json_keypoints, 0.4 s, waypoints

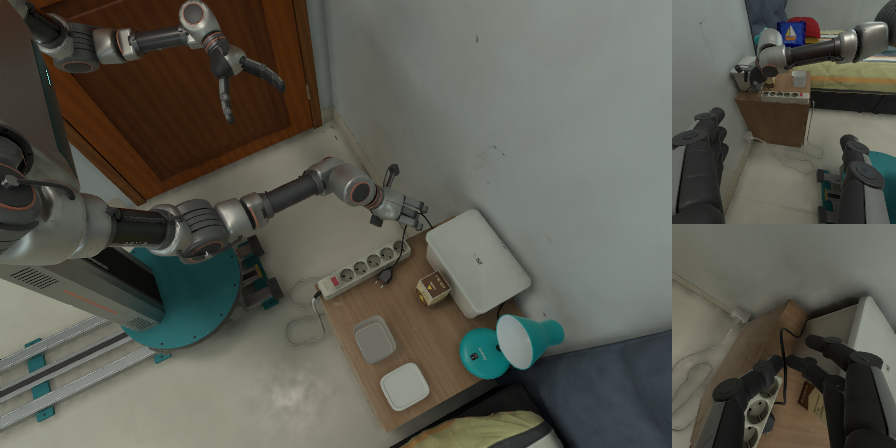R 691 -282 608, 56 -24 -79, 47 -70 54, 1, tips 0 -9 144, 23 33 146, 0 9 147, -23 33 146. L 461 98 790, 18 -89 -42, -98 -14 -12, 126, tips 0 76 145, 23 -74 147, 0 -74 147, -23 -74 147. Base. Camera 365 -644 1590, 14 40 -91, 90 -44 -5
{"right": {"points": [623.1, -254.1, 702.9, 685.8, -275.1, 602.2, 695.7, -289.8, 613.7], "thumb": [0.0, -9.5, 144.5], "index": [23.0, 32.6, 146.3], "middle": [0.0, 9.3, 146.7], "ring": [-23.0, 33.0, 146.3]}, "left": {"points": [439.6, 204.4, 840.7, 388.8, 87.7, 781.3, 532.5, 107.9, 798.5], "thumb": [0.0, 75.8, 144.8], "index": [23.0, -74.1, 146.5], "middle": [0.0, -74.1, 146.5], "ring": [-23.0, -74.1, 146.5]}, "base": [0.0, 0.0, 0.000]}

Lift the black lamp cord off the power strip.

{"right": {"points": [661.4, -266.1, 737.6, 731.2, -278.5, 640.3, 737.4, -295.4, 648.9], "thumb": [0.0, -8.0, 144.0], "index": [23.0, 33.2, 146.1], "middle": [0.0, 5.8, 145.4], "ring": [-23.0, 33.2, 146.1]}, "left": {"points": [439.7, 204.4, 840.7, 388.9, 87.7, 781.2, 532.6, 107.9, 798.4]}}
